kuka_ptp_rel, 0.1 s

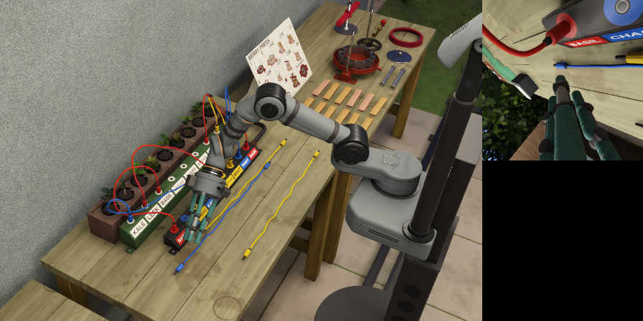R joints -12 -12 55 96 66 58 -77, 546 421 78, -11 78 -62, 24 -59 -78, 28. Torso joints 754. Base. Camera -121 1398 1417, 35 -67 -66, -87 -49 3

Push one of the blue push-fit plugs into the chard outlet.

PTP_REL {A1 -0.21, A2 0.20, A3 1.81, A4 1.62, A5 4.82, A6 1.68, A7 -3.36}
